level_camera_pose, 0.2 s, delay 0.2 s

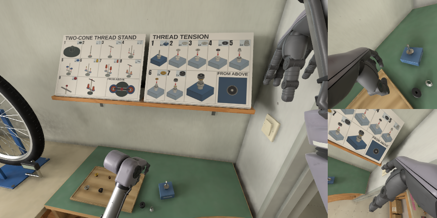R 239 77 273, 0 100 0, 43 0 90, 96, tips 15 -12 123, 26 105 124, 5 106 125, -16 106 122, -40 102 103. L -112 587 457, 1 100 0, -46 0 -89, 19, tips 15 -22 108, 23 -70 110, 5 -44 75, -11 -40 66, -27 -38 59. Base. Head 25 25. Camera 688, 0 43 91, 100 0 0
R560519318500600500543500590096t500500500i500500500m500500500r500500500l500500500 L472647364501600500454500411019t500500500i500500500m500500500r500500500l500500500 B500500500 E500500

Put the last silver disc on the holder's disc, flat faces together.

L451650364500600500482500402019t500501500m500500499
